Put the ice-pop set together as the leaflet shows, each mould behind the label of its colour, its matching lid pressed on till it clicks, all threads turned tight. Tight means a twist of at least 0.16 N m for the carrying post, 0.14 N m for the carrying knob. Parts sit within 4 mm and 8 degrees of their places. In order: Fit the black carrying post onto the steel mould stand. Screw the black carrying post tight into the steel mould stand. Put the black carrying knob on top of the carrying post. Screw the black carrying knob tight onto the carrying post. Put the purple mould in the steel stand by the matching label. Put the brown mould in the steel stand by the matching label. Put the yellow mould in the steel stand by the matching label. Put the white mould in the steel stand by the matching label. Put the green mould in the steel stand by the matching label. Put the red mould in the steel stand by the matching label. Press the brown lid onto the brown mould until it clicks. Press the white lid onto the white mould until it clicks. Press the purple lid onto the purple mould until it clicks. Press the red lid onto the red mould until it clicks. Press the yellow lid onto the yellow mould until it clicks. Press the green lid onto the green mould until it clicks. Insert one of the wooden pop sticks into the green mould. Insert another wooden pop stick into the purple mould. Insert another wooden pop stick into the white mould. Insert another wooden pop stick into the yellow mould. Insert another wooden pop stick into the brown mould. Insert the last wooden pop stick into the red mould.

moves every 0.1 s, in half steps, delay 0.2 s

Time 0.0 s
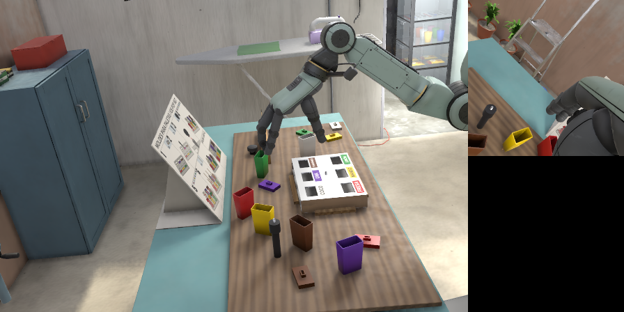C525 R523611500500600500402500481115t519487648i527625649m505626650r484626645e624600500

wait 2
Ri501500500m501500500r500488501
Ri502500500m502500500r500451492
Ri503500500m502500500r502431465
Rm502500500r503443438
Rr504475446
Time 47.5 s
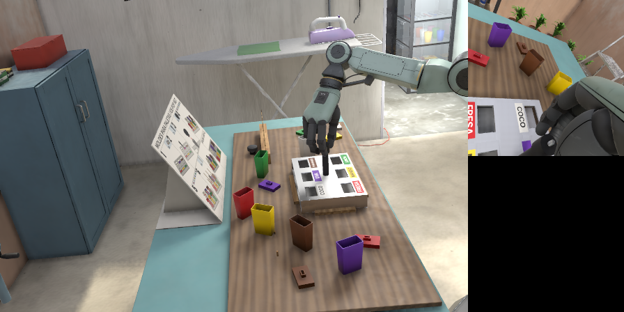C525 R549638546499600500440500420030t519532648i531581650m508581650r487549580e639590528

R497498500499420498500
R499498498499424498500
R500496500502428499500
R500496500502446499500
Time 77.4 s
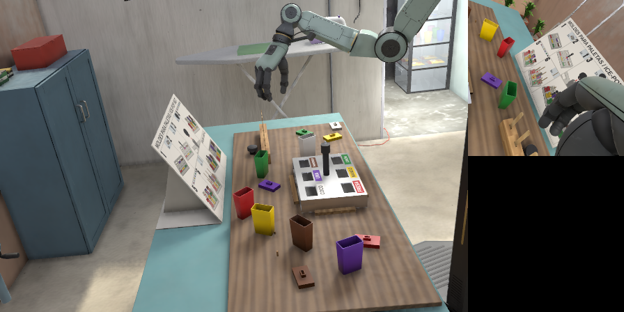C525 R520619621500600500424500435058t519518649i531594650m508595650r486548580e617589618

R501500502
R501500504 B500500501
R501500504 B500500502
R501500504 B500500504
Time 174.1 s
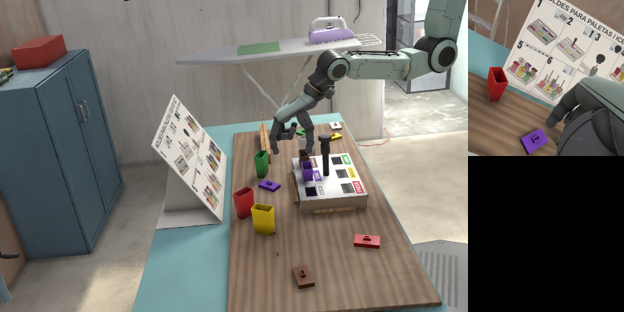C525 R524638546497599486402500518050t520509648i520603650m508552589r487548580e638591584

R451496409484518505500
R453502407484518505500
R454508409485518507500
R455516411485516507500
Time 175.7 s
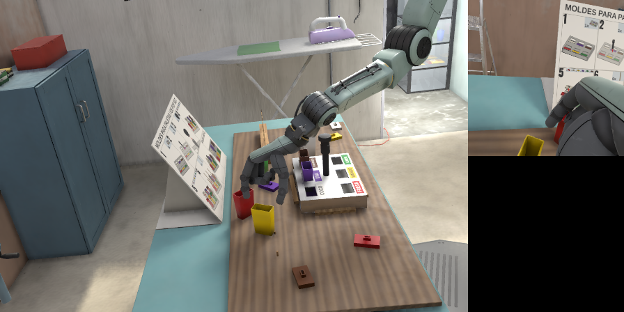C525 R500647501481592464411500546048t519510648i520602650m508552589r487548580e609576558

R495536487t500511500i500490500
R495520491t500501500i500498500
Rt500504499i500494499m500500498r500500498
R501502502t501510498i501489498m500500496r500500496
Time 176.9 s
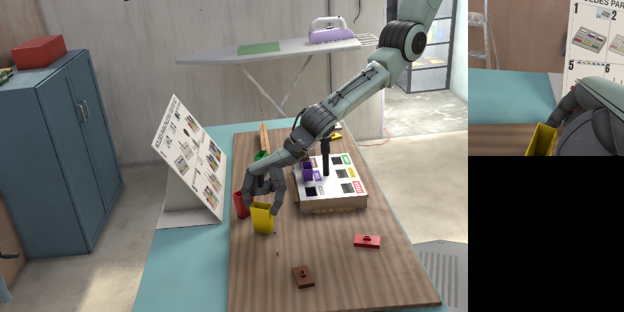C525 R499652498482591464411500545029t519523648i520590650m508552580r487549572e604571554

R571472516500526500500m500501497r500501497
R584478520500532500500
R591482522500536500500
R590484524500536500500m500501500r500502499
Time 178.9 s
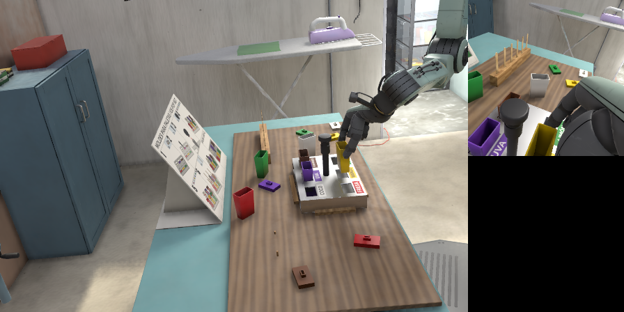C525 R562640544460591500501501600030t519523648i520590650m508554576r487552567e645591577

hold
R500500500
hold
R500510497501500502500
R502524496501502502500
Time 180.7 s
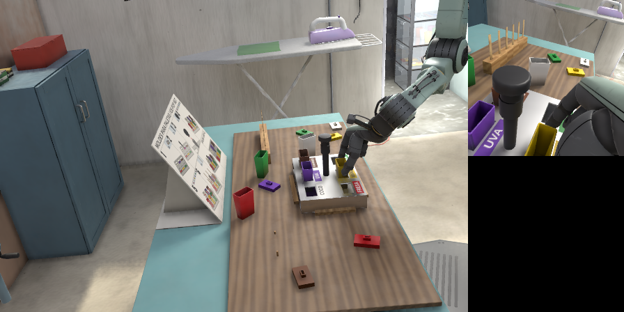C525 R562655545459591501503500600030t520523648i520590650m508554576r487552567e644591577

Rt500499500
Rt500499500i500501500
Rt500494500i500505500m500500501r500499501
R498496501i500506500m500499506r500498506
R498480501i500504500m500500507r500496508
R499460506m500500507r500497508
R491442527501494494500m500500507r500499506
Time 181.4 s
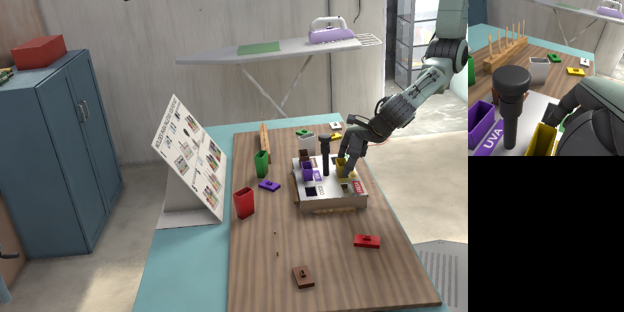C525 R562654545459591501503500600039t520517648i520596650m508554578r487551569e644591577

R481438553500486487500i499500500m500499506r500500504
R469452577499480483500
R463472595502476480500
R459484603504472479500r500500501
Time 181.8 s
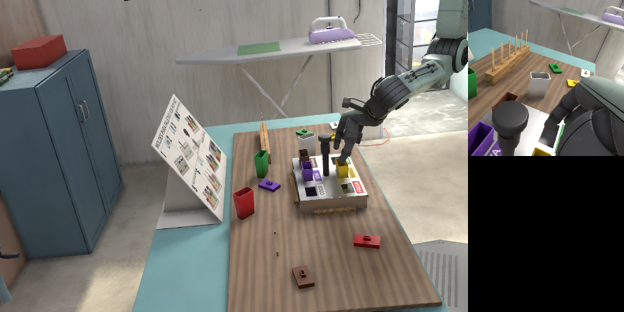C525 R560643551463593499498500600041t520515648i520597650m508553588r487548578e647592581

R459492603506472478500
R461500602507472479500
R461510602510474480500
R461520599511474481500
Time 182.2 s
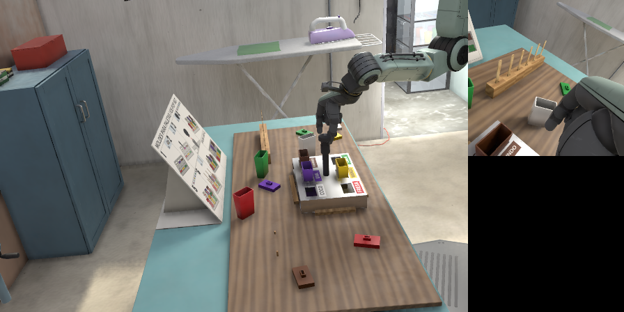C525 R552639572480598494478501598041t520515648i519597650m508553589r487548579e650592587

R465526591509476483500
R475528568509482488500
R484524541506488495500
R494516518503494498500
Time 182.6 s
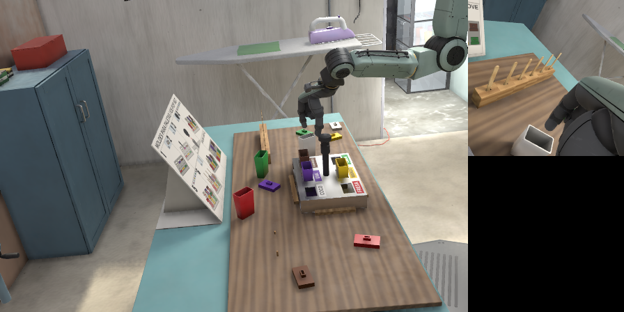C525 R544643594497600497459501591041t520515648i519597650m508553589r487548580e646592588

hold
hold
hold
R498500501
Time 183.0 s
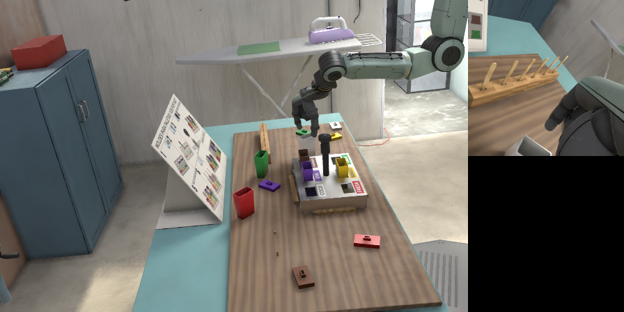C525 R543646599500600499454501589041t520515648i519597650m508553589r487548580e645592588

hold
R497500502
hold
hold
hold
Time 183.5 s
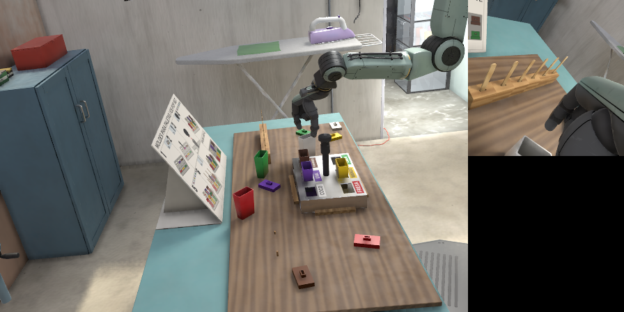C525 R542646600500600500454500589041t520515648i519597650m508553589r487548580e645592588

R503516500t499504500i500496500
R504532502t499507500i500493500
R504538502t500510500i501490500
R501532502500498500500t500511500i500490500
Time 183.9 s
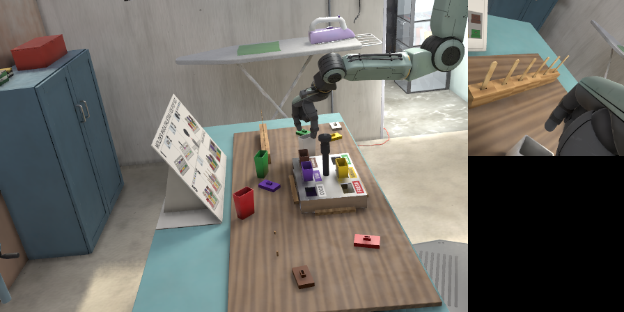C525 R542649600500600500454500589038t519517648i519595650m508553589r487548580e645592588

R500520500t500510500i501489500
Rt500509500i501489500
Rt500509500i500495500
Rt500503500i500495500
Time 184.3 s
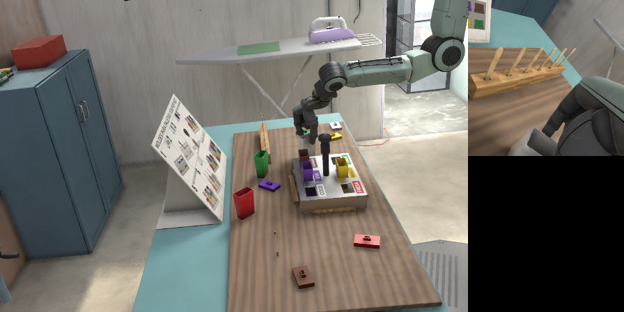C525 R543654600501600500454500589019t519530649i520582650m508553589r487548580e645592588

Rt501500499i501496499
Rt501505498i502489497m500500498r500501498
Rt501512497i502486496m500500496r500500496
Rt501515496i502487496
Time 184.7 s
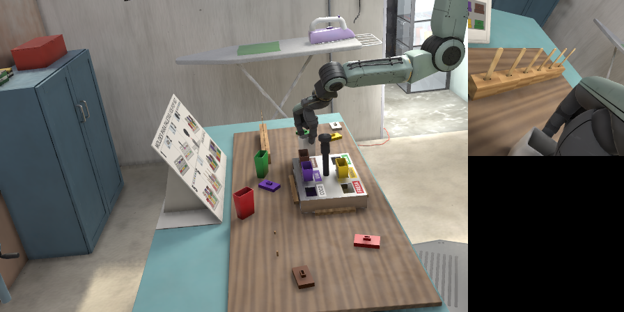C525 R543654600500600500454500589014t519532648i521577650m508553589r487548580e645592588

Rt501515496i502487496m500500496r500500497
Rm500500496r500500497
Rm500500496r500500497
Rm500500496r500500497
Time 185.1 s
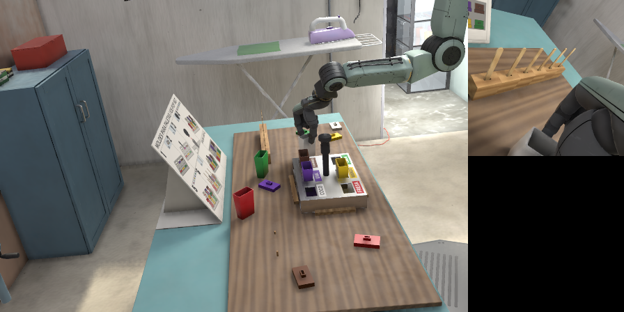C525 R543654600500600500454500589012t519533648i521576650m508553584r487549575e645592588

R502500499m500500496r500501497
hold
Rt502514497m500501497r500501497
hold
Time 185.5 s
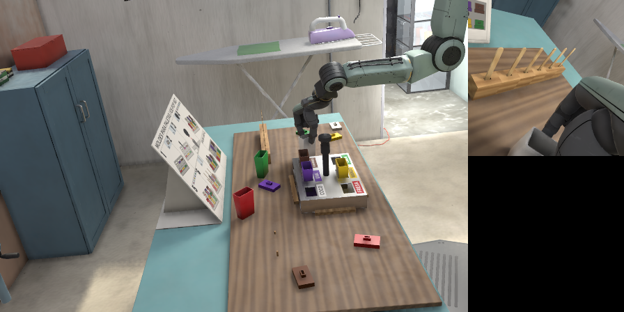C525 R543654600500600500454500589012t519533648i521576650m509553579r487549571e645592588

hold
R500480500m500500499r500502499
R500458497
R499436486500494500500
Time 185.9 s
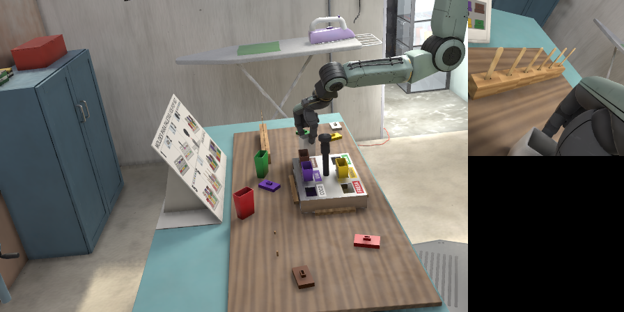C525 R543654600500600500454500589013t519533648i521576650m509554576r487550569e646592588

R497424470500488500500
R494430444500478500500
R491442423500468500500
R491452413500464500500
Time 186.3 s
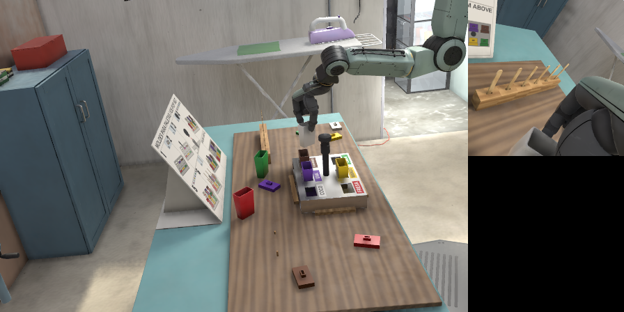C525 R542639595500600500448500585013t519533648i521576650m509554576r487552568e646592588

R488456410499464498500
R488460410499464498500
R489466412499464498500
R489474412499462498500
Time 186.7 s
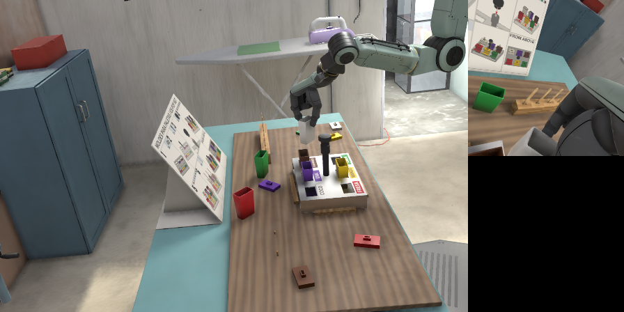C525 R540629576500600500427500569013t519533648i521576650m509554576r487552568e645592586

R489478412498462501500
R488488410498464501500
R489498412497464500500
R491510411497464500500
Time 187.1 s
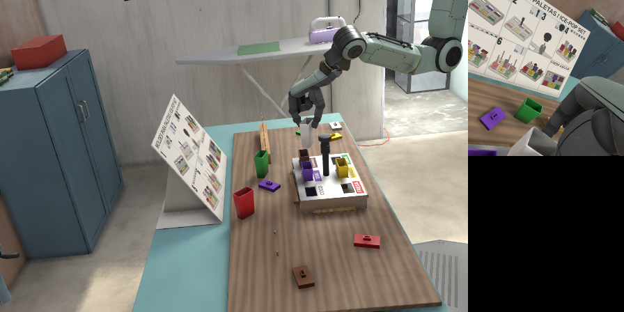C525 R538623557500600501411499546013t519533648i521576650m509554576r487552568e642591583

R489518412497464500500
R489526412497464500500
R490532416498466501500
R492544435498472501500
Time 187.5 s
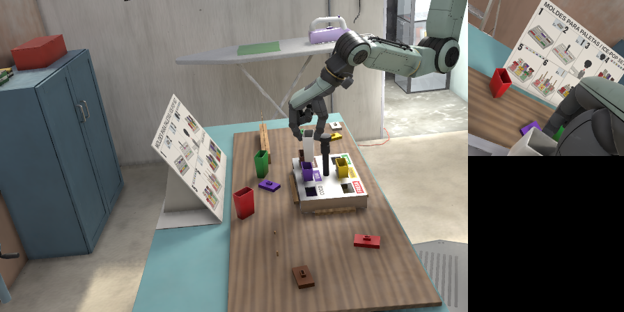C525 R536626538500600501402500521013t519533648i521576650m509554576r487552568e638590579

R494558457497482500500
R498558478
R499546493498498501500
R500526500498498501500
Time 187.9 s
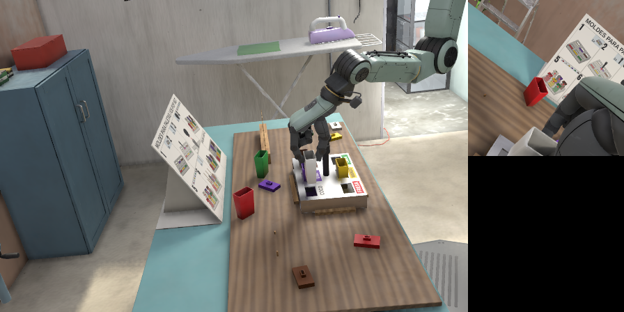C525 R534636525501600501400501503013t519533648i521576650m509554576r487552568e635590576

R501508502
R501502502
hold
R500502500
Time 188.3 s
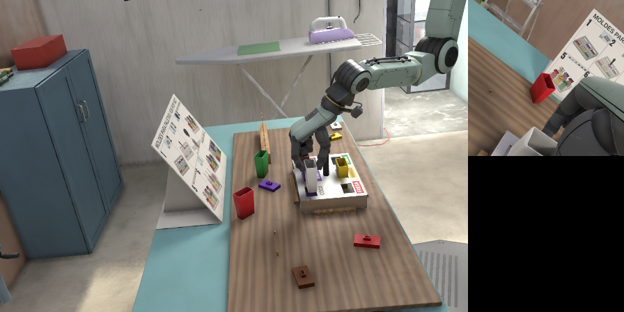C525 R534641525500600500400500502013t519533648i521576650m509554576r487552568e636590577

R497512500500504500500
R494526499503506500500
R497540500
R498550501t503515496
R500544500
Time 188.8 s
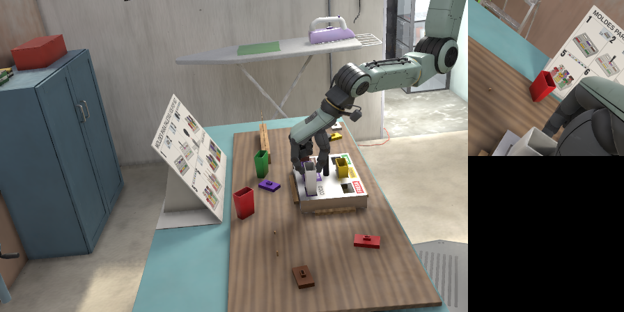C525 R534644525500600501400500504013t519533648i521576650m509554576r487552568e635590576

R500530500
R500516500
hold
hold
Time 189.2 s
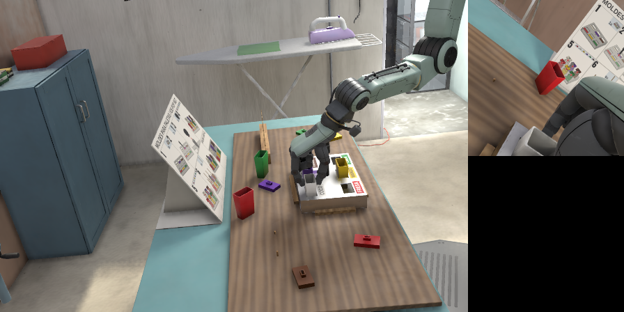C525 R534653525500600501400500505013t520533648i521576650m509554576r487552568e635589576

Rt501511498i501490498
Rt500504499i500497499
Rt500499500i500501500
hold
Rt500499500
Ri500501500
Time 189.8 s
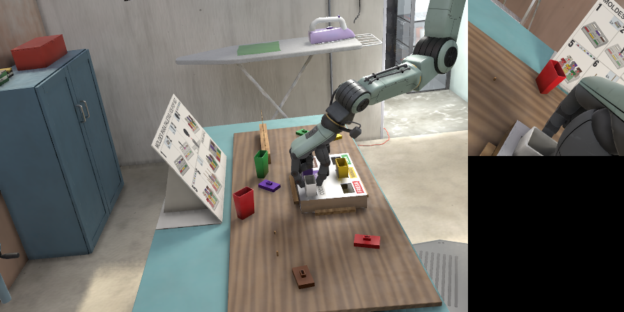C525 R534654525500600501400500505015t520532648i521577650m509554576r487552568e635589576

Rt501497500i500503500
R500496500t500493500i499509500m500499504r500499503
R500482500t500490500i499511500m500499507r500497507
R498464504i499510500m500500507r500497508
R489450519502504499500t500496500m499500507r500499506
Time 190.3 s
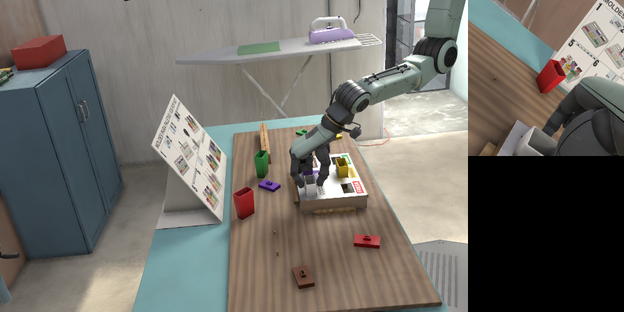C525 R534654525500600501400500505021t520528648i521581650m509553577r487551569e635589576

R474446535504508499500m499500506r500500505
R459462555507512499500m500500505
R450484572509516498500
R445496579510516497500
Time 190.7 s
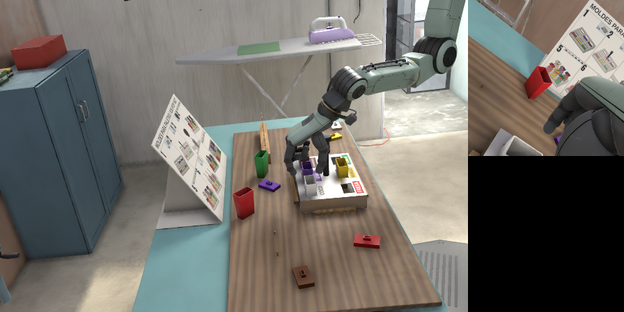C525 R531644529500600502400500508032t520521648i520591650m508553586r487549578e634589576

R443496580512516499500
R443494580510516500500
R446494580510518500500
R445494579512518499500
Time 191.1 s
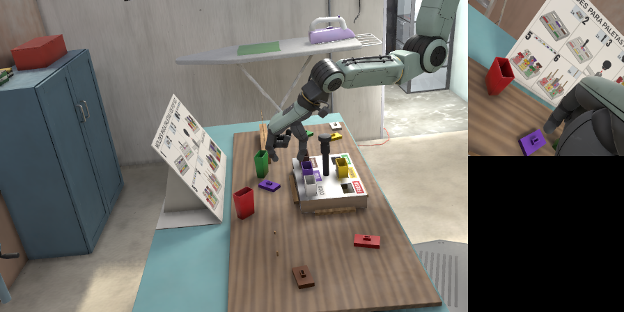C525 R519642546502600509402501520033t520520648i520591650m508553589r487549579e626587576

R445496579510516497500
R447502575509514498500
R454510564509514498500
R472522539
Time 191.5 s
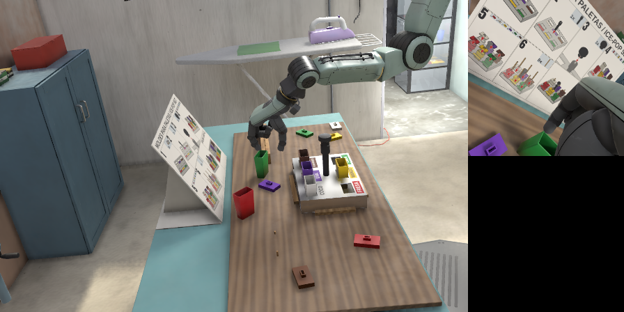C525 R507641564506599515405501532033t520520648i520591650m508553589r487549579e616584577

R490532513503502500500
R501524502
hold
hold
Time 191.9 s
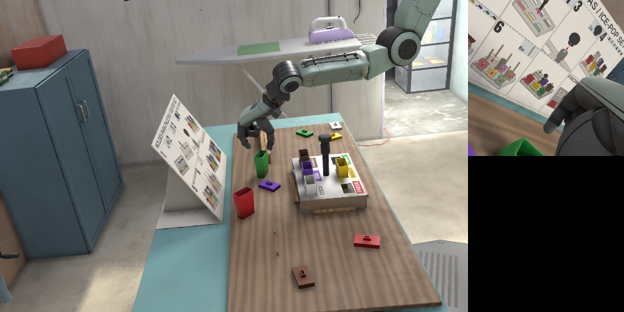C525 R501645574509598519408501538033t520520648i520591650m508553589r487549579e608580577

hold
R501518504t500502500i500499500
R505534509t500505500i500495500
R506540511t500508500i500492500
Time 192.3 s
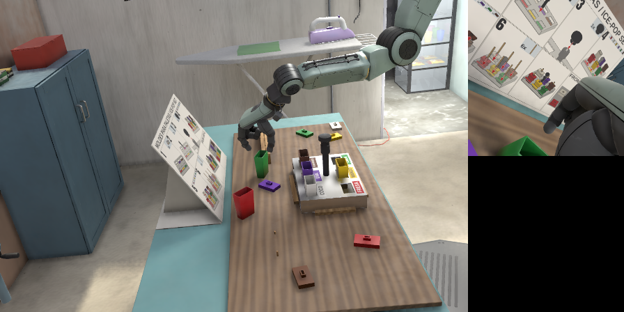C525 R501646574508598519408500538033t520520648i520591650m508553589r487549579e609580577

R503536508t500510500i501490500
R502520503t500510500i501489500
R501506502501498502500t500509500i500495500
Rt500502500i500496500
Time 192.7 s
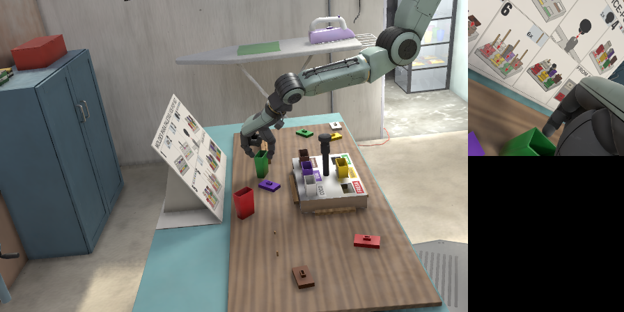C525 R502654575508598519408501538021t520528648i520584650m508553589r487549579e609580578

Ri500497499
Rt500505498i501490497m500500498r500500498
Rt501513496i502486496m500500496r500500496
R500496500t501514496
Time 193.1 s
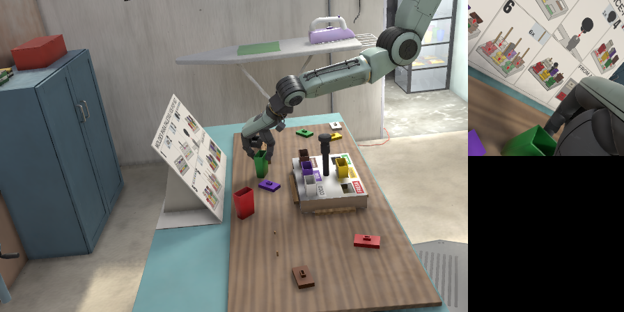C525 R502655576508598520407500537014t520533649i520578650m508553589r487549579e609581578

R500478500t501514497i502487497m500500496r500500497
R503458500m500500496r500500497
R516438498500498500500m500500496r500500497
R533426494499494498500m500500496r500501497
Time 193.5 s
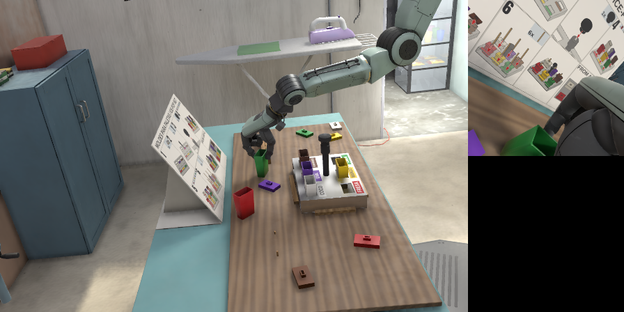C525 R502653576508598520407500537012t519534648i521576650m508553585r487549575e610581578

R554430491499490498500m500500496r500501497
R571444490500488500500
R584456487502486499500t502514496m500500497r500501497
R593462486500484497500
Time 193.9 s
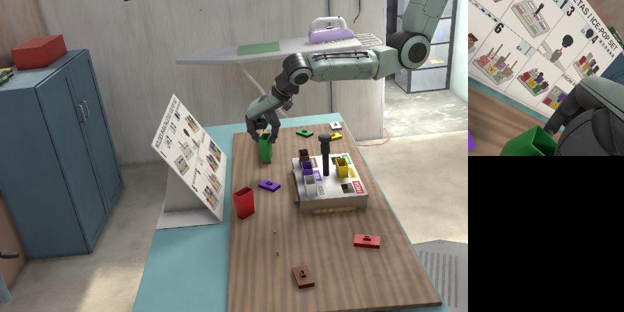C525 R509638574506598519406499533012t519534648i521576650m509553579r487550571e618585580

R597472485500484497500
R602484484500484497500t502513497m500501499r500501499
R602504484500482497500
R600526485500482497500
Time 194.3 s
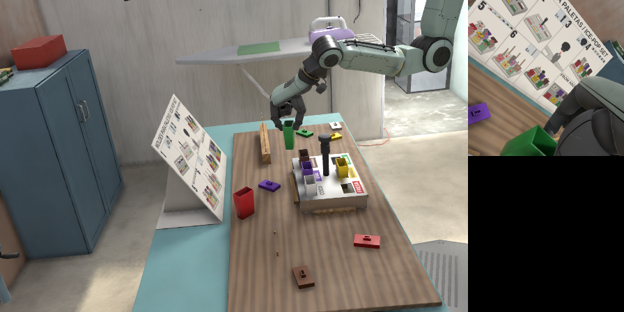C525 R528629571503598520402499522012t520534648i521577650m509553576r487551568e637591584

R596540486500484497500
R589544486499484498500
R568544490499488498500
R543538494499494498500
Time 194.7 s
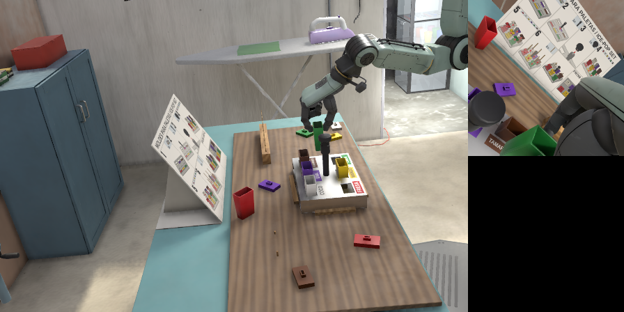C525 R550633568501598521400499509012t520534648i521577650m509554576r487552568e657592591

R520524497499496498500
R507510499
hold
hold
